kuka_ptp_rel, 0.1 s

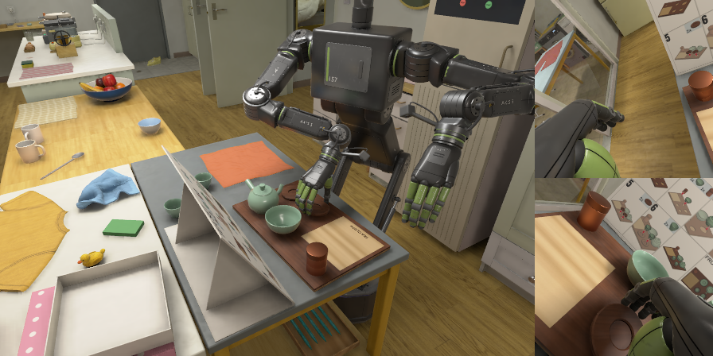R joints 68 -2 -105 97 25 -94 112, 409 99 793, 11 1 -99, 99 -10 11, 78, tips 15 -1 125, 21 92 126, 4 93 126, -13 88 122, -28 89 109. L joints 73 78 -68 105 71 -63 30, 498 405 977, 0 -1 -100, -100 -1 0, 96, tips 15 12 123, 21 -104 125, 4 -106 126, -12 -107 122, -28 -104 102. Torso joints 405. Base. Camera 1184 562 1444, -65 -55 -52, -63 78 -3

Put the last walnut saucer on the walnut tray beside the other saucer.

R: PTP_REL {A1 -0.45, A2 0.32, A3 1.40, A4 -0.46, A5 0.96, A6 0.32, A7 -1.65}
R: GRIP(63.6)
L: PTP_REL {A1 0.12, A2 0.01, A3 0.08, A4 0.00, A5 0.11, A6 -0.16, A7 -0.07}
SET_torso({t1 -1.2})
